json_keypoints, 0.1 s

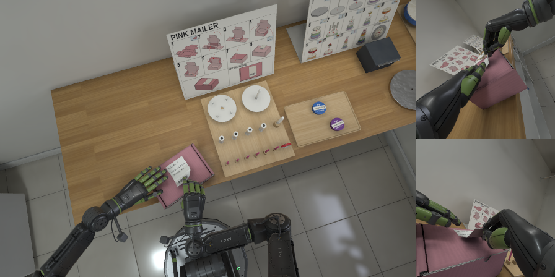R 456 -74 105, 81 -5 -58, 53 -33 78, 0, tips 17 59 115, 22 62 128, 5 46 122, -12 47 119, -28 50 109. L 477 71 53, 14 -33 -93, -36 86 -36, 29, tips 55 -104 74, 27 -144 97, 5 -153 102, -18 -145 98, -39 -123 85. Base. Camera 386 -142 1050, 22 -6 -97, -30 -95 0
{"right": {"points": [358.3, -67.7, 174.6, 450.7, -70.7, 97.5, 461.4, -77.3, 113.1], "thumb": [17.2, 58.8, 115.2], "index": [21.7, 62.0, 127.6], "middle": [4.5, 46.1, 122.4], "ring": [-12.0, 46.5, 119.2], "little": [-27.5, 49.6, 108.9]}, "left": {"points": [460.3, 110.9, 164.4, 468.4, 92.1, 43.6, 486.1, 49.6, 61.5], "thumb": [55.5, -103.8, 74.1], "index": [26.6, -143.5, 97.0], "middle": [4.7, -152.8, 101.9], "ring": [-17.7, -144.7, 97.9], "little": [-39.5, -122.6, 84.9]}, "base": [0.0, 0.0, 0.000]}

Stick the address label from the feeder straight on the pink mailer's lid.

{"right": {"points": [358.3, -67.4, 174.6, 450.7, -70.5, 97.5, 461.4, -77.0, 113.1], "thumb": [27.0, 78.6, 99.4], "index": [19.6, 32.9, 115.4], "middle": [4.5, 49.6, 124.2], "ring": [-12.0, 46.9, 119.3], "little": [-27.3, 50.3, 108.9]}, "left": {"points": [472.0, 85.0, 156.9, 480.0, 66.0, 36.2, 497.6, 23.7, 54.0], "thumb": [55.4, -103.8, 74.1], "index": [26.6, -143.4, 97.3], "middle": [4.8, -152.7, 102.4], "ring": [-17.7, -144.4, 98.1]}, "base": [0.1, -0.1, 0.000]}
